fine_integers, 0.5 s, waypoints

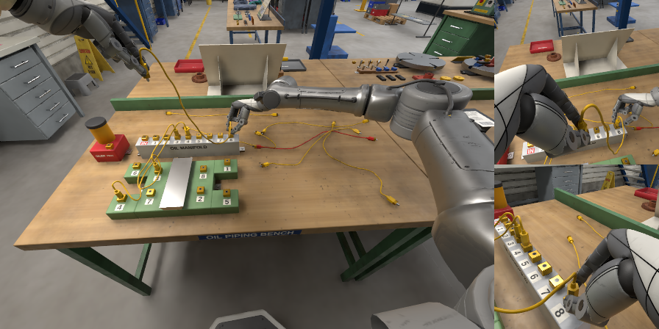R 732 -45 103, -22 48 -85, 87 49 6, 2, tips 17 39 133, 17 66 137, 7 49 68, -11 47 60. L 594 143 382, 0 -52 -86, -100 0 0, 1, tips 16 -38 135, 17 -63 136, 7 -49 67, -11 -47 60. Base. Head -9 46. Camera 135 -11 532, 69 -11 -72, -15 -99 0
73225,-4484,10253,-13235,-23021,-4483,247,1672,3865,13267,1706,6583,13662,729,4882,6766,-1084,4687,6014,59372,14343,38186,19158,-19127,5318,146,1648,-3833,13469,1687,-6300,13609,697,-4898,6734,-1080,-4651,6002,0,0,0,-1515,8006

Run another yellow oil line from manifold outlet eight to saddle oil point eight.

73285,-4847,10753,-13241,-23020,-4452,1376,1546,3024,13401,1609,7299,13501,729,4682,7466,-1084,4587,6514,59394,14345,38159,19158,-19125,5310,0,2495,-5711,12821,2087,-4300,12809,690,-4869,6711,-1082,-4648,6009,-4,-5,4,-1520,8005
